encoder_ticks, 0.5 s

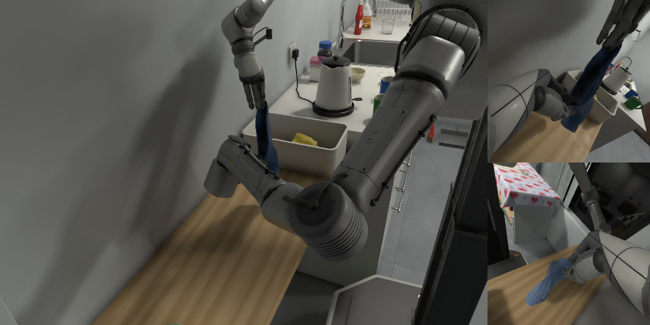R joints 101 35 -94 99 139 -50 -54, 506 68 370, -12 -6 -99, -48 88 0, 0, tips 18 48 133, 18 63 136, 6 57 134, -11 55 131. L joints 21 58 -38 109 118 -45 3, 476 155 224, -50 -73 -47, -83 56 2, 0, tips 17 -43 135, 25 -55 136, 7 -55 136, -11 -51 132. Torso joints 927. Camera 139 1014 818, 35 -77 -54, -92 -38 -6
3193,2443,984,3178,3630,1483,1428,0,18,48,133,18,63,136,6,57,134,-11,55,131,2281,2706,1616,3293,3389,1540,2082,0,17,-43,135,25,-55,136,7,-55,136,-11,-51,132,927

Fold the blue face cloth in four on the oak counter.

3250,2480,891,3264,3610,1671,1592,0,21,76,118,21,40,127,6,51,131,-11,54,131,2283,2739,1606,3329,3337,1593,2125,0,22,-80,117,20,-34,126,6,-43,130,-11,-51,132,927
